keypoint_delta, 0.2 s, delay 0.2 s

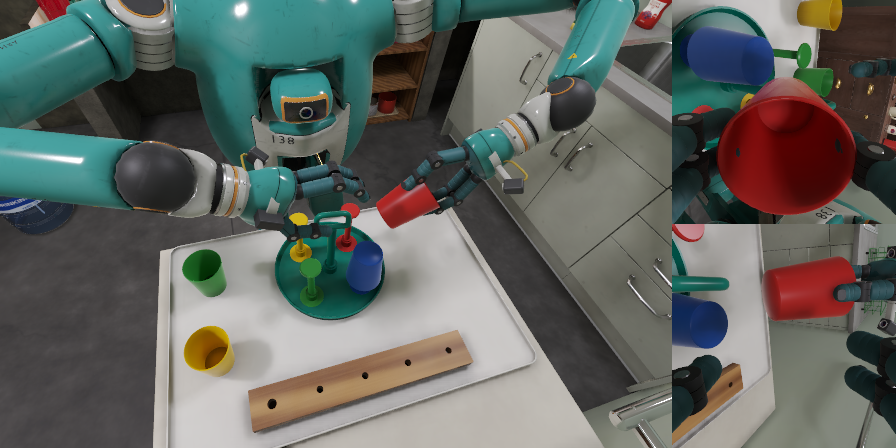R 21 365 297, 83 50 25, 49 -86 14, 74, tips 0 -47 145, 12 45 147, -12 45 146. L 156 395 362, -78 59 -23, -56 -81 -16, 58, tips 0 40 145, 12 -36 147, -12 -35 147. Base. Camera 628, 3 80 60, 100 -4 0

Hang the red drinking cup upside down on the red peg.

R472507492547449515501419501t500500500i500500500m500500500 L499497487493441499445434486t500489499i500509499m500508499 B500500500
